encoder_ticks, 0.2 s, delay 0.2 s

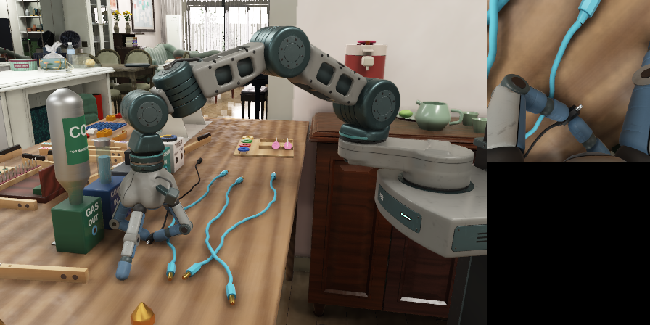R joints 34 -53 56 60 0 63 37, 680 77 -11, 0 0 -100, 95 -31 0, 7, tips 0 -13 127, 129 0 133, 0 13 126, -130 0 132. Torso joints 520. Base. Camera 616 820 380, -14 -95 -29, -99 15 0
2431,1446,2690,2734,2046,2767,2471,7,0,-13,127,129,0,133,0,13,126,-130,0,132,520,0,0,2048

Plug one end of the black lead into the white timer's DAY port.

2429,1447,2678,2727,2050,2790,2469,4,0,-12,125,119,0,143,0,11,124,-121,0,141,520,0,0,2048
